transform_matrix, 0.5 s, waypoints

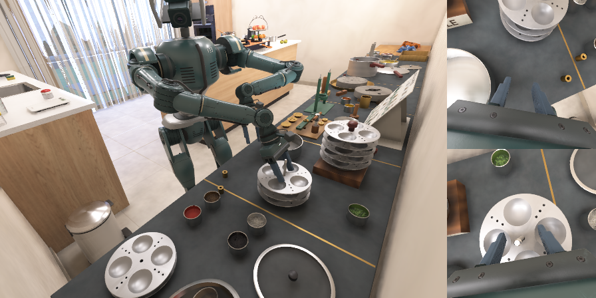R 614 21 869, 45 14 -88, 28 -96 0, 64. L 388 76 883, 45 -14 -88, -29 -96 1, 42. Base. Camera 1002 -474 1350, -72 46 -52, 57 82 -7
right matrix: 0.846 0.284 0.451 0.614 0.249 -0.959 0.136 0.021 0.472 -0.002 -0.882 0.869; gripper: 0.064
left matrix: 0.844 -0.294 0.449 0.388 -0.257 -0.956 -0.143 0.076 0.472 0.005 -0.882 0.883; gripper: 0.042
base: 0.000 0.000 0.000

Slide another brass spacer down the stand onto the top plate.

right matrix: 0.847 0.292 0.445 0.611 0.259 -0.956 0.134 0.016 0.465 0.002 -0.885 0.894
left matrix: 0.823 -0.370 0.432 0.384 -0.327 -0.929 -0.173 0.054 0.465 0.001 -0.885 0.873
